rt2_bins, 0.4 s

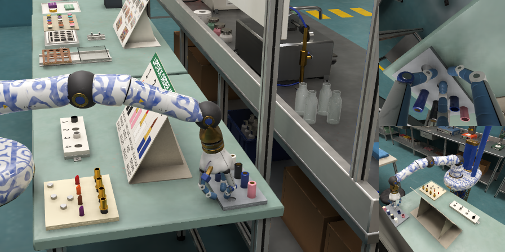R 738 -152 21, 19 3 -98, -45 89 -6, 25, tips 0 -18 144, 20 10 145, -16 12 145. Base. Camera 315 -1475 883, 22 88 -43, 97 -24 0

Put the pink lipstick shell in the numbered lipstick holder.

0 127 117 127 130 128 126 237 128 128 128 128 128 128 128 128 128 128 128 128
